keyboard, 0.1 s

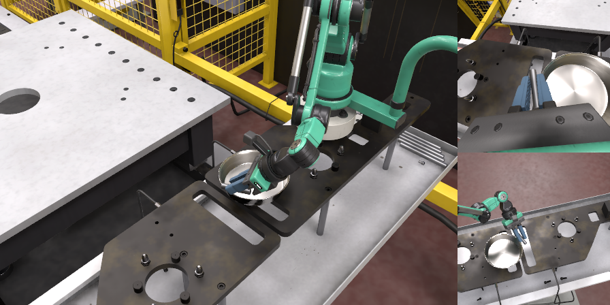R 5 648 634, -65 71 28, 37 -2 93, 11. Camera 726, -1 66 75, 100 1 0

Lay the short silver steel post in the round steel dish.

> d5 w15 e7 j2 x11
